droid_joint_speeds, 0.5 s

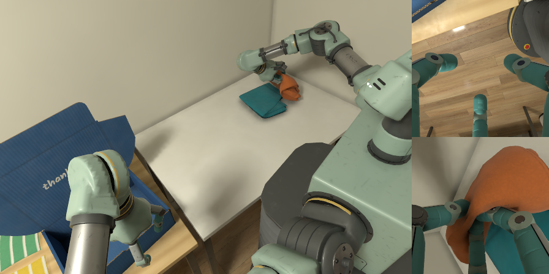R joints 103 40 -123 79 128 -140 15, 518 -485 127, -23 -74 -63, 19 60 -78, 4, tips 0 -21 144, 3 -2 143, -6 -2 144. L joints 145 76 -120 120 -115 132 -94, 331 399 250, 0 0 -100, 0 -100 0, 59, tips 0 38 147, 33 -19 147, -33 -19 147. Torso joints 276. Base. Camera 30 429 785, 54 -46 -71, -73 -68 -11

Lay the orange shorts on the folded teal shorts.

[-0.04, -0.07, 0.04, -0.06, 0.06, -0.06, 0.06, 0.79, 0.000, 0.000, 0.000, 0.000, 0.000, 0.000, 0.000, 0.000, 0.000, 0.00, 0.00, 0.00, 0.00, 0.00, -0.01, 0.00, 0.58, 0.000, 0.000, 0.000, 0.000, 0.000, 0.000, 0.000, 0.000, 0.000, 0.002, 0.000, 0.000, 0.000]
